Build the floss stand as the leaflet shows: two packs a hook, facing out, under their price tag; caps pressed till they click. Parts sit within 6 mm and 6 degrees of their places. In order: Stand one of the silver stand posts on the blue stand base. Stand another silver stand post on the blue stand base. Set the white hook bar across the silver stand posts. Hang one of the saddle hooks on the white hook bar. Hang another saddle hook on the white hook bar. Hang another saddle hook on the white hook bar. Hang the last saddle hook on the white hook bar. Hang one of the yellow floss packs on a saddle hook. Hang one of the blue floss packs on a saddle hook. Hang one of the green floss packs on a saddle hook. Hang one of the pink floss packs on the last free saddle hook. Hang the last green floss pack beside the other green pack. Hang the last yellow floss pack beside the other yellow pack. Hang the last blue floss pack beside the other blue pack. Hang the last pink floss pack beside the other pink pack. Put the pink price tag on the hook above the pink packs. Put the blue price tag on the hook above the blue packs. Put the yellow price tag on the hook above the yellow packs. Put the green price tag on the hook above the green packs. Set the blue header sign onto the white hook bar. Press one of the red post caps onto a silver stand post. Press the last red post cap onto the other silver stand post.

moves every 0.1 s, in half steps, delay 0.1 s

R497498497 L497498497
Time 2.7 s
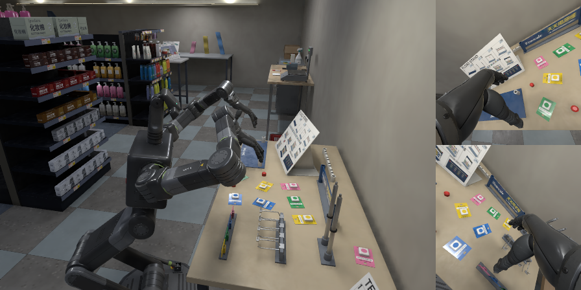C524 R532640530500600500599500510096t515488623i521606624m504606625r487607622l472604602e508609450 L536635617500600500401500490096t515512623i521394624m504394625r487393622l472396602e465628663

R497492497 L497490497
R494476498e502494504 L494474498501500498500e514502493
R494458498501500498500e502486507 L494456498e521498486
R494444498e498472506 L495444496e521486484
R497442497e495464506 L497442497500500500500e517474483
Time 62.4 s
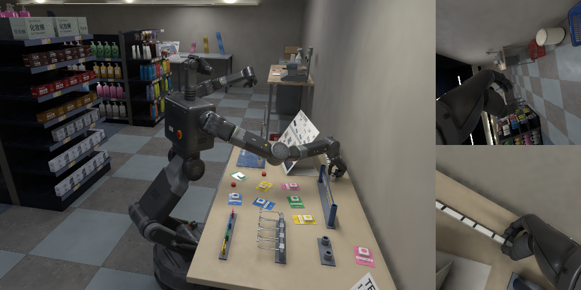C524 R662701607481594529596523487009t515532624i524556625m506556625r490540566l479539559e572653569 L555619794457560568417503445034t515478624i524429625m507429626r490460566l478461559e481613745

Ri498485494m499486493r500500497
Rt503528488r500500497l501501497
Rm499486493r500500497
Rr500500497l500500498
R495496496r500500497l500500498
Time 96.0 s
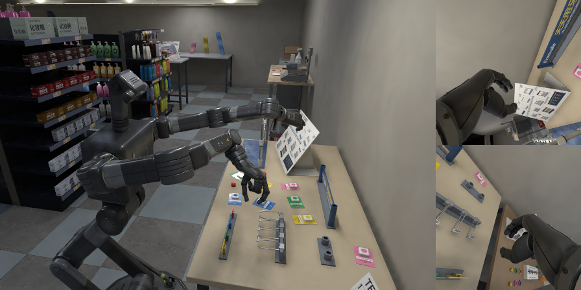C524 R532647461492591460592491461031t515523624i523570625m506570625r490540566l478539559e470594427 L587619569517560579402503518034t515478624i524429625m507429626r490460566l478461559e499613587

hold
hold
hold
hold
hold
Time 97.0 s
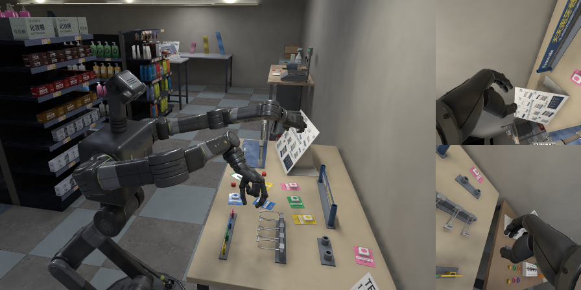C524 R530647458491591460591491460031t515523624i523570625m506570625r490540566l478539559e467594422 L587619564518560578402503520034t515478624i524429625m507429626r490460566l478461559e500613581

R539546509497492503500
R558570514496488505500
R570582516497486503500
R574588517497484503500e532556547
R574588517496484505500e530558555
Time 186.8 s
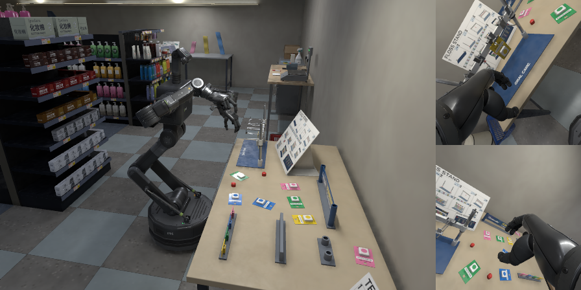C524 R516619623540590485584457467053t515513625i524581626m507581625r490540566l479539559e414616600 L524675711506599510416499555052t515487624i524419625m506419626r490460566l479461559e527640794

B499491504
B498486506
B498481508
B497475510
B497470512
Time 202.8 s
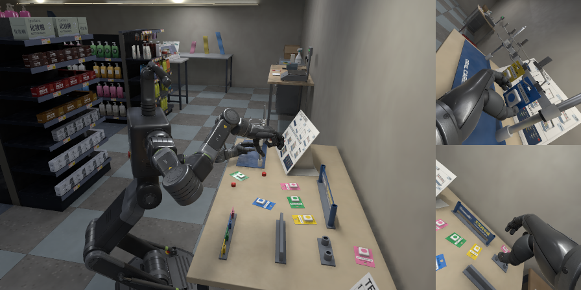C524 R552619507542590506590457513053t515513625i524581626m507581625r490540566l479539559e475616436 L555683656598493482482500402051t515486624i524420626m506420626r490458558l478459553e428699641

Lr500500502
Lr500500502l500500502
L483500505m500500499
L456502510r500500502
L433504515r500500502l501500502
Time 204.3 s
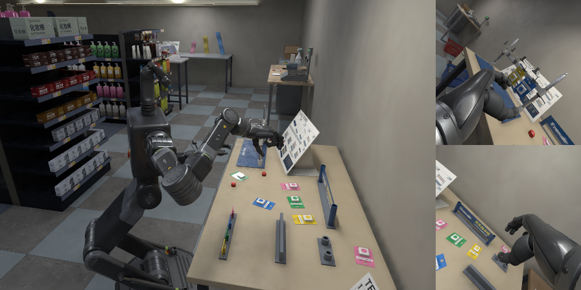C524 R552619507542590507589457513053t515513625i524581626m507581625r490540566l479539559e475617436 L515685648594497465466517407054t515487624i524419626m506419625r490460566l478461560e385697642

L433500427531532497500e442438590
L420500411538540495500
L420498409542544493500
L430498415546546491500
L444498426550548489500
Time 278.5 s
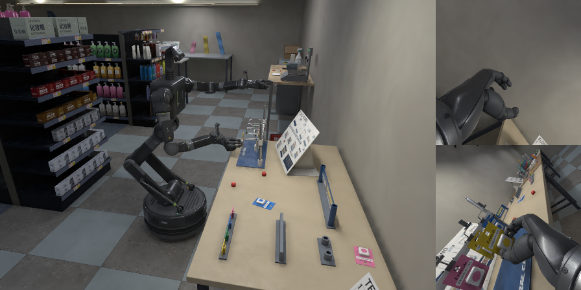C524 R538685680598495479479501402035t514520624i523570625m506571625r490543556l478541551e425701692 L599620820557495418418500443053t515488624i524419625m506419625r490460566l479461559e484643879

R519478492e525494497
R519490492e526492487
R519498492e524490483
R519500492e521490486
R518502494e519492492
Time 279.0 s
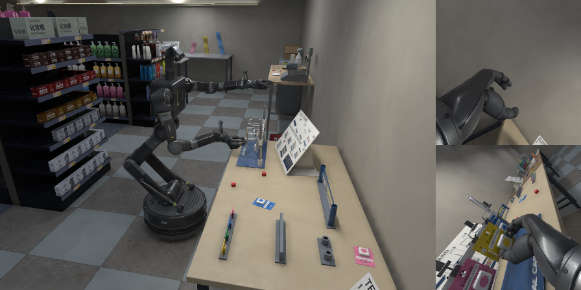C524 R544682678597495478478502403035t514520624i523570625m506571625r490543556l478541551e431700690 L599620820557495418418500443053t515488624i524419625m506419625r490460566l479461559e484643879

R518502494e518494497
R522502495
R525500495
R523500493
R519502495
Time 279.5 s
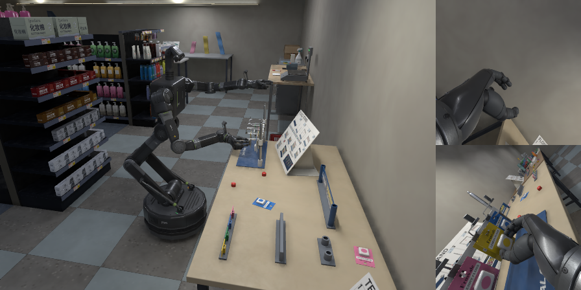C524 R550682677597495478478502403035t514520624i523570625m506571625r490543556l478541551e436698690 L599620820557495418418500443053t515488624i524419625m506419625r490460566l479461559e484643879

R511500496
Rt502512498i499493498
hold
hold
Rt501506499i500496499m500498499
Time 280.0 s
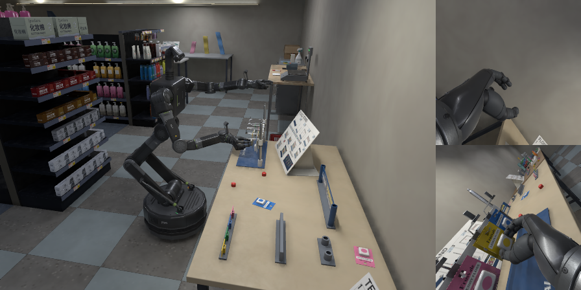C524 R552683677597495478478502403035t515520624i523570625m506571625r490543556l478541551e439697690 L599620820557495418418500443053t515488624i524419625m506419625r490460566l479461559e484643879

Rt499500500i500500501m500501500
R498498499t499499500i500501500
Rt500499500i500501500m500502500
Rt500498500i500502500m500502500
Rt500497500i500503500m500503500
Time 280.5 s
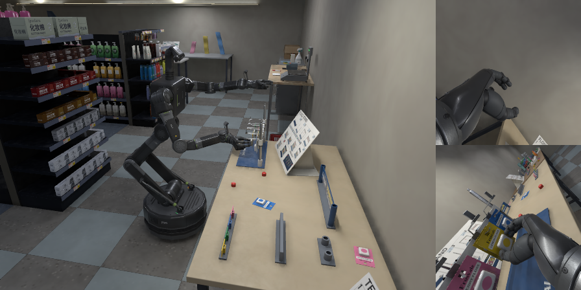C524 R552683677597495478478502403039t514518624i524572625m506573625r490543556l478541551e439697690 L599620820557495418418500443053t515488624i524419625m506419625r490460566l479461559e484643879

Rt500493500i500509500m500508500r500498503l500500502
Rt500495500r500497504l500499503
Rt501497500r500498507l501498506
Rl500499504
R483500502r500500504 L495494491506498505500
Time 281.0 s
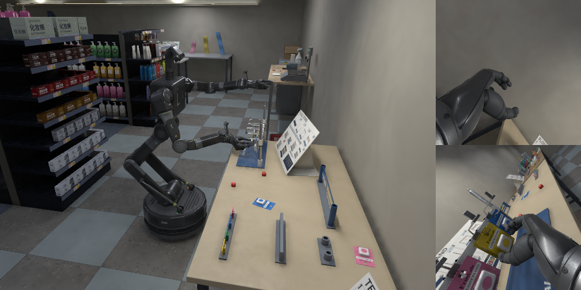C524 R552683677597495478478502403053t515512624i524581625m507581625r490540562l479540555e439697690 L599620820557495418418500443053t515488624i524419625m506419625r490460566l479461559e484643879

R458500507r500500502l500500502 L488492477514496514500
R436502512r500500502 L479488462525492526500
R426500515r500500502e441514490 L473488447535490536500
R425490516l501500502 L471488438540488543500
R426470515 L470488432543488545500
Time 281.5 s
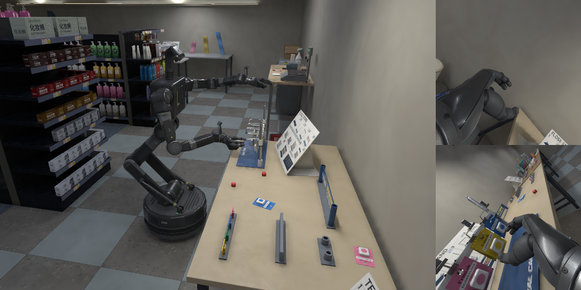C524 R540683680597496478478502402054t515512624i524581625m507581625r490540566l478539558e430700689 L595620812561522423422495437053t515488624i524419625m506419625r490460566l479461559e487634879

R443440513 L472490433544488547500
R471404504 L474490434544488547500
R492378501e539492496 L474490434543488548500e559428406
R500372497e558486496 L476492434542488547500e553424394
R500372497e567482500 L477490437541486544500
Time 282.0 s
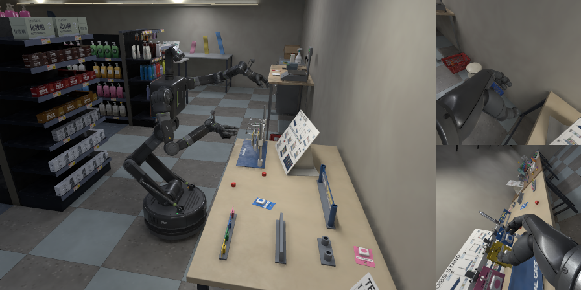C524 R530662682597496478478502403054t515512624i524581625m507581625r490540566l479540559e425700688 L588620796548570447432490427053t515488624i524419625m506419625r490460566l479461559e501619862

R498372499e575478507 L477492437541488541500
R497370500e585466500 L479492447535490536500
R497372500e595450479 L483494460525492526500
R499386502e588446481 L489494478516494515500
R497406503e572454494
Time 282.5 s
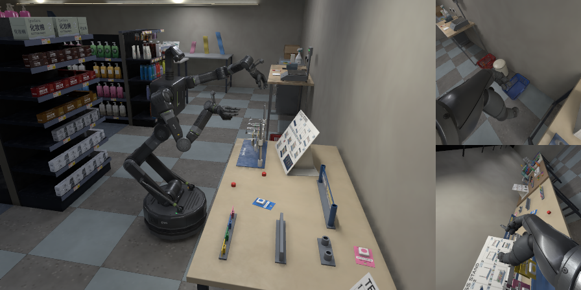C524 R530630681597495478478503403054t515512624i524581625m507581625r490540566l479540560e445693687 L583620784526593474442493419053t515488624i524419625m506419625r490460566l479461559e509604835

R497438503
R497468503 L497498503
hold
hold
hold
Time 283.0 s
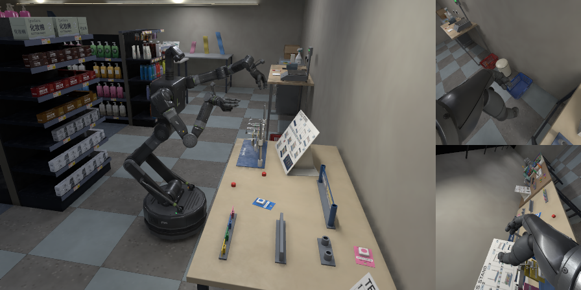C524 R530620682597495478478502403054t515512624i524581625m507581625r490540566l479540560e456686687 L583620784525594475442494418053t515488624i524419625m506419625r490460566l479461559e509603831

hold
L497498500
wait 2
B500499500
B500496500
L497496497 B501491500
B502485500
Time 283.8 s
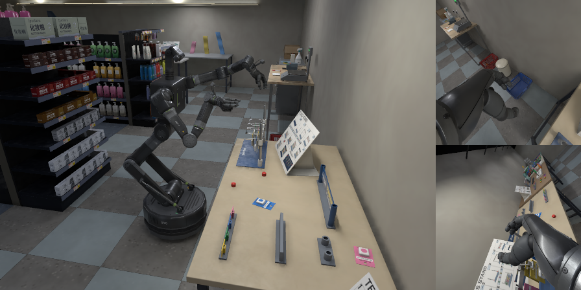C524 R530620682597495478478502403054t515512624i524581625m507581625r490540566l479540560e456686687 L583620784525594475442494418053t515488624i524419625m506419625r490460566l479461559e509603831

B502480500
L498498493 B502476500
B502471500
B503466500
B503462500
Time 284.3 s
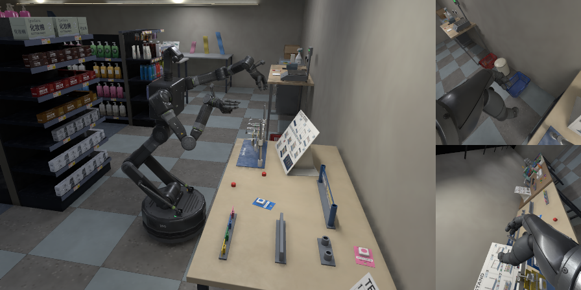C524 R529620671597495478478502403054t515512624i524581625m507581625r490540566l479540560e455686676 L582620772525594475442494418053t515488624i524419625m506419625r490460566l479461559e508603820

B504458500
B504454500
B505450499
B505447499
B505443500
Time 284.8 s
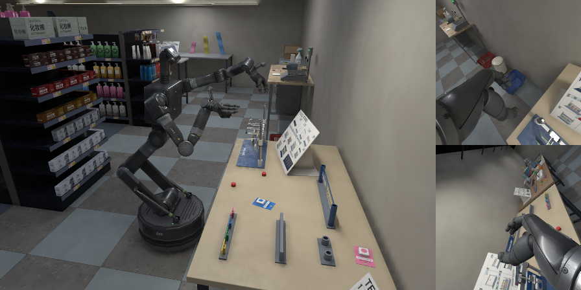C524 R527620648597495478478502403054t515512624i524581625m507581625r490540566l479540560e452686653 L579620749525594475442494419053t515488624i524419625m506419625r490460566l479461559e506603797

B505440500
B505438500
B506435500
B506433500
B506430500
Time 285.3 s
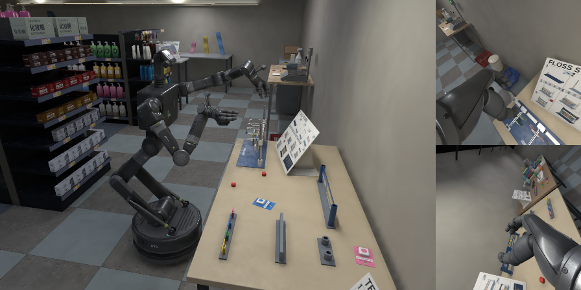C524 R523620616597495478478502403054t515512624i524581625m507581625r490540566l479540560e449686621 L576620717525594475442494419053t515488624i524419625m506419625r490460566l479461559e502603765

B506430500
B507428500
B507428499
B506426499
B506426500
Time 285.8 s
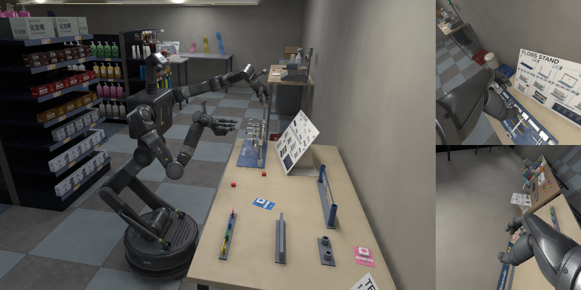C524 R519620578597495477478502403054t515512624i524581625m507581625r490540566l479540560e445686583 L572620680525594475442494419053t515488624i524419625m506419625r490460566l479461559e498603727

B506427500
B507428500
B507428500
B506431500
B506431500
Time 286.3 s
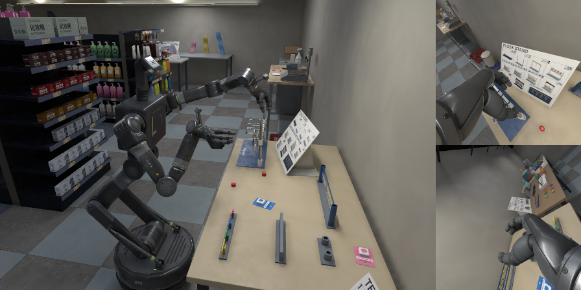C524 R515620539597495477478503403054t515512624i524581625m507581625r490540566l479540560e441686545 L568619641525594475442494419053t515488624i524419625m506419625r490460566l479461559e494603689

B506433500
B506436499
B505438499
B505441500
B505444500
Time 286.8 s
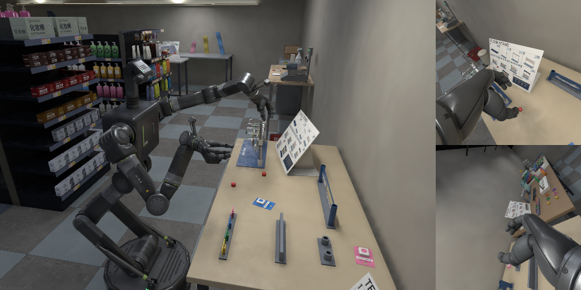C524 R511620504597495477477503403054t515512624i524581625m507581625r490540566l479540560e437686510 L564620605525594475442494419053t515488624i524419625m506419625r490460566l479461559e491603654

B505448500
B504451500
B504455500
B504460500
B503463500
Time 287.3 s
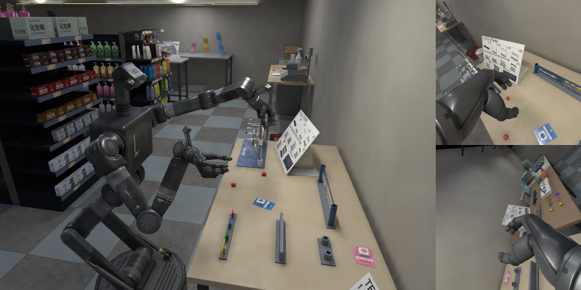C524 R508620477597495477477503403054t515512624i524581625m507581625r490540566l479540560e434686483 L561620578525594475442494419053t515488624i524419625m506419625r490460566l479461559e487603627

B503468500
B502473500
B502477500
B501482500
B501487500
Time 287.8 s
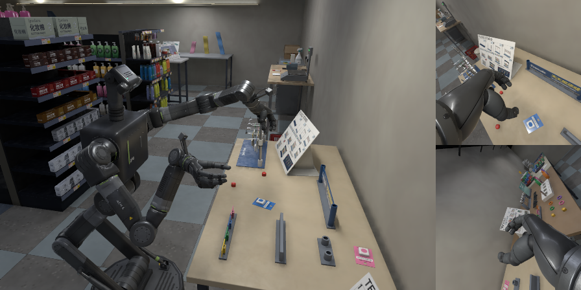C524 R506620460597495477477503403054t515512624i524581625m507581625r490540566l479540560e432686467 L559620562525594475442494419053t515488624i524419625m506419625r490460566l479461559e486603610

B501493500
hold
hold
hold
hold
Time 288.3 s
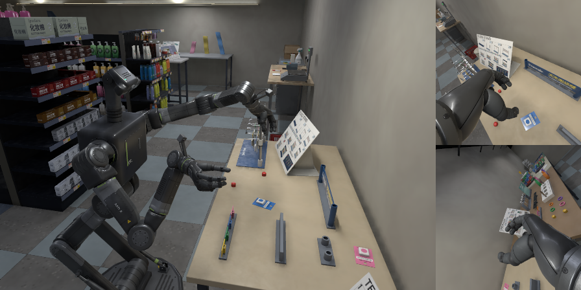C524 R506620457597495477477502403054t515512624i524581625m507581625r490540566l479540560e432686463 L559620559525594475442494419053t515488624i524419625m506419625r490460566l479461559e485603607

hold
L497504497
L496534492505498504500
L493570486506498508500
L492604478511498512500
